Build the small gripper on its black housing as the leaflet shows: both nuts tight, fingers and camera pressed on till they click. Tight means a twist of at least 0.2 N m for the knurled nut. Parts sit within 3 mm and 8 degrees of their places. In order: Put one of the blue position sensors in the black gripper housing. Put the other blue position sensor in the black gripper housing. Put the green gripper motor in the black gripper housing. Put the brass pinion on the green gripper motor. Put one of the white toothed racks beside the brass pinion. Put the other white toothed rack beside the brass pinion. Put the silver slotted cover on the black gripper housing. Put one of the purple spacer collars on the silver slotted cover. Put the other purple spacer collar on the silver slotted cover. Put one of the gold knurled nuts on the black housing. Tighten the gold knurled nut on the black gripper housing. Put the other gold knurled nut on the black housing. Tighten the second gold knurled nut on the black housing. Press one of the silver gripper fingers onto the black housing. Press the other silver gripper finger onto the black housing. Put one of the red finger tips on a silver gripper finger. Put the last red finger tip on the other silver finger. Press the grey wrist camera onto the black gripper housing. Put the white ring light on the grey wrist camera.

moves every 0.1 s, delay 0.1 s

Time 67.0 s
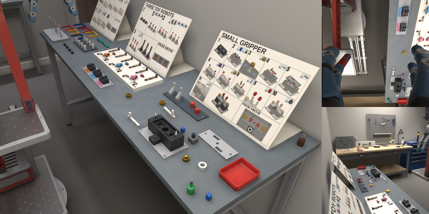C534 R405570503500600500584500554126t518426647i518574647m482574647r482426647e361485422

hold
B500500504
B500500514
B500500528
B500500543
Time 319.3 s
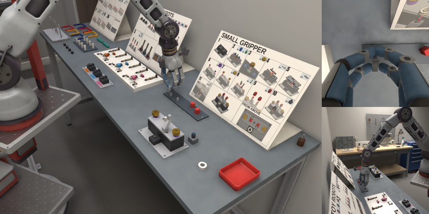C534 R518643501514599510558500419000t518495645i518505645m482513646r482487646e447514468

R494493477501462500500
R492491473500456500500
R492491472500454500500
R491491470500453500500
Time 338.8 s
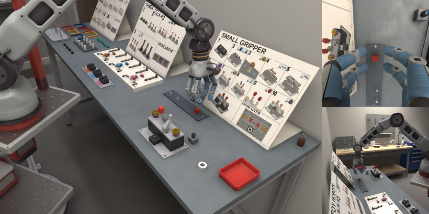C534 R542638462510599486420499441029t518477647i518522647m482522646r482478647e459521455

R500514500
hold
hold
hold
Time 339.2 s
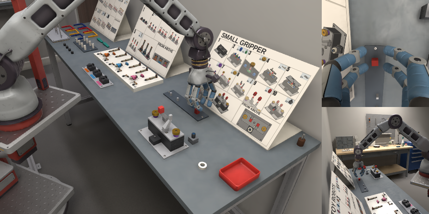C534 R542643462510599486420500441029t518477647i518522647m482522646r482478647e461525455

R499508502
R499516503
R499521503
R499518501
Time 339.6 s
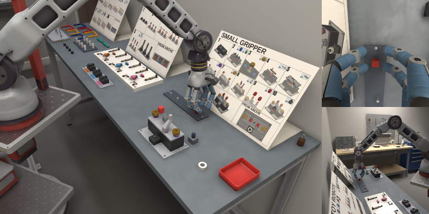C534 R542647463510599486420500441029t518477647i518522647m482522646r482478647e462526456

R500512500
hold
R500501500
hold
hold
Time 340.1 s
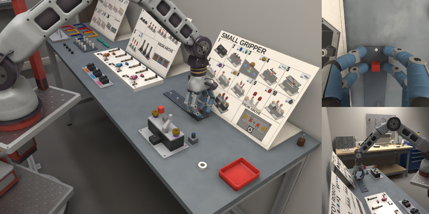C534 R542651463510598486420500441029t518477647i518522647m482522646r482478647e464529457

hold
Rt500504500i500496500m500497500r500504500
Rt500506500i500495500m500495500r500505500
Rt500506500i500495500r500505500
Rt500506500i500495500m500495500r500505500
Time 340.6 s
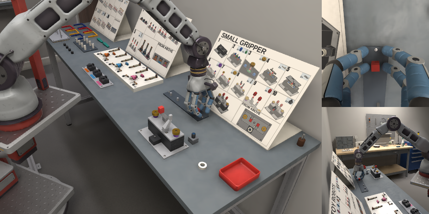C534 R542652463510598486420500441021t518482647i518519647m482519646r482481647e464529457

Rt500506500i500495500m500495500r500505500
Rt500506500i500495500m500495500r500505500
Rt500506500i500495500m500495500r500505500
Rt500506500i500494500m500500499r500500499
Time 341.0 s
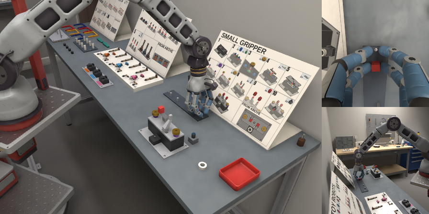C534 R542652463510598486420500441008t518489647i518513647m482515647r482485647e464529457

Rt500506500i500494500
Ri500494500
R500496500t500501499i500498499m500498499r500502499
R500489500t500504497i500494496m500493498r500508498
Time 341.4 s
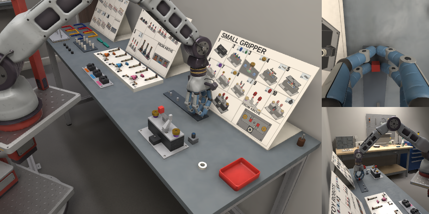C534 R542652463510599486420500441000t518495647i518508648m482516646r482485646e464529457

R500483500t500508496i500488494m500487496r500513496
R500481500t500511494i500484492m500483493r500517493
R500485500
Rt500510495
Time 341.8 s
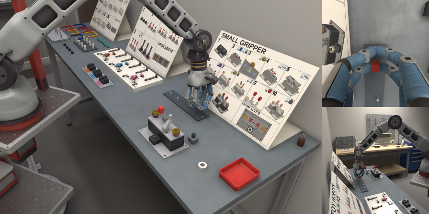C534 R542645463510598486420500441000t518496646i518507646m482514646r482487646e462526456

hold
R500500500
hold
R498497497
R493494491
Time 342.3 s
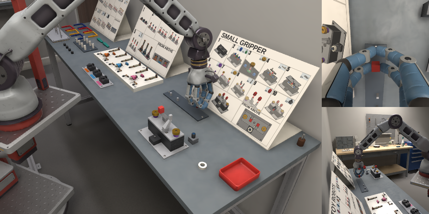C534 R542644463510598486420500441000t518496646i518507646m482514646r482487646e461525456

R485487481
R477480472500501500500m500484494
R471473464
R468471459500502500500
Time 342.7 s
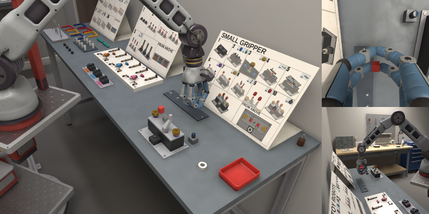C534 R535638455510598486419500441000t518496646i518507646m482514646r482487646e457518452

R466469457499502500500
R465469457499502500500
R467470459
R469472460500502500500
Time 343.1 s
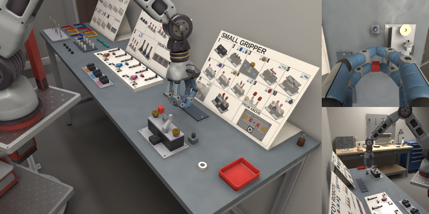C534 R521625437511598485418501443000t518496646i518507646m482514646r482487646e443505443

R475483469
R485499481499501500500
R494510492
hold
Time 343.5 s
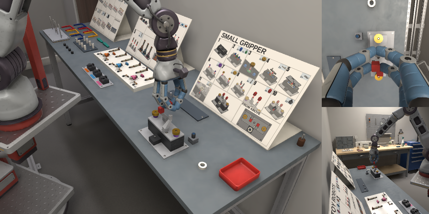C534 R513621426511598485417501444000t518496646i518507646m482514646r482487646e432498437

hold
hold
hold
R504503495
R507506491499500501500
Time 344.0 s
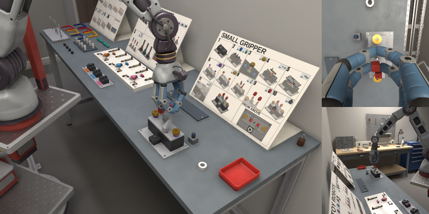C534 R512622426511598485417500444000t518496646i518507646m482514646r482487646e433498437

R506508491
R502508496499500500500
hold
R500502500
